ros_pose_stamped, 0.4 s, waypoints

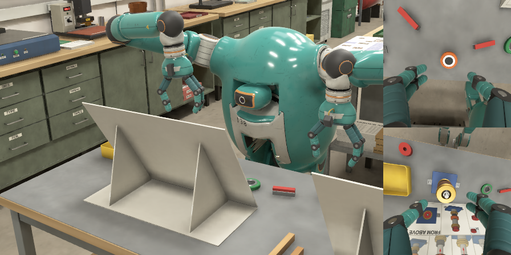R 424 -81 195, -2 9 -100, -18 98 9, 74, tips 0 -46 145, 12 45 147, -12 45 147. L 370 347 114, 0 0 -100, 0 -100 0, 78, tips 0 48 145, 12 -47 147, -12 -47 147. Base. Camera 1498 726 637, -76 -55 -35, -57 82 -5
right_pose: {position: {x: 0.4241, y: -0.0811, z: 0.1954}, orientation: {x: 0.091, y: -0.995, z: -0.046, w: 0.004}}
right_gripper: {position: 0.0740}
right_thumb: {thumb_x: 0.0000, thumb_y: -0.0462, thumb_z: 0.1452}
right_index: {index_x: 0.0115, index_y: 0.0448, index_z: 0.1465}
right_middle: {middle_x: -0.0115, middle_y: 0.0449, middle_z: 0.1467}
left_pose: {position: {x: 0.3698, y: 0.3472, z: 0.1140}, orientation: {x: -1.000, y: 0.000, z: 0.000, w: 0.000}}
left_gripper: {position: 0.0777}
left_thumb: {thumb_x: 0.0000, thumb_y: 0.0482, thumb_z: 0.1452}
left_index: {index_x: 0.0115, index_y: -0.0466, index_z: 0.1468}
left_middle: {middle_x: -0.0115, middle_y: -0.0466, middle_z: 0.1468}
base: {forward: 0.0000, left: 0.0000, turn_left: 0.000}

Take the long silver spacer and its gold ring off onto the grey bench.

right_pose: {position: {x: 0.4273, y: -0.0777, z: 0.1743}, orientation: {x: -0.001, y: -0.999, z: -0.049, w: -0.002}}
right_gripper: {position: 0.0744}
right_thumb: {thumb_x: 0.0000, thumb_y: -0.0465, thumb_z: 0.1452}
right_index: {index_x: 0.0115, index_y: 0.0452, index_z: 0.1465}
right_middle: {middle_x: -0.0115, middle_y: 0.0453, middle_z: 0.1467}
left_pose: {position: {x: 0.3697, y: 0.3469, z: 0.1140}, orientation: {x: -1.000, y: 0.000, z: 0.000, w: 0.000}}
left_gripper: {position: 0.0780}
left_thumb: {thumb_x: 0.0000, thumb_y: 0.0485, thumb_z: 0.1452}
left_index: {index_x: 0.0115, index_y: -0.0465, index_z: 0.1465}
left_middle: {middle_x: -0.0115, middle_y: -0.0465, middle_z: 0.1465}
base: {forward: -0.0001, left: 0.0000, turn_left: 0.000}
